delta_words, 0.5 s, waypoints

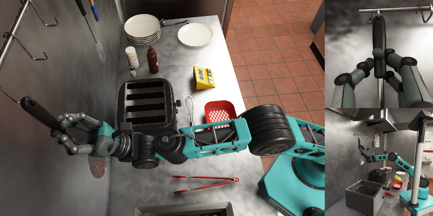R -233 383 200, -66 -75 -5, -4 -2 100, 14, tips 0 -13 122, 19 -1 118, 0 16 124, -19 0 120. Camera 1792, -6 85 53, 100 7 0

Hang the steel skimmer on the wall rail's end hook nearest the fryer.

R right 1 down 2 near 1 open 4t500498499i500502500m500502499r500503500
